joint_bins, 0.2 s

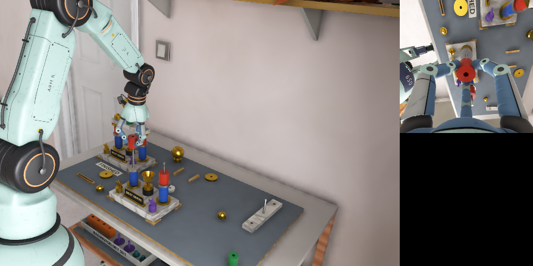R joints -8 10 117 11 44 37, 398 92 226, 2 16 -99, 79 -61 -8, 27, tips 0 -21 146, 18 10 146, -19 11 147. Torso joints 278. Base. Camera -351 -727 754, 74 53 -41, 60 -80 6

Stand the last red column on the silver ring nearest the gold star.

126 131 128 123 126 134 22 128 128 128 128 128 128 128 128 128 128 128 128 128
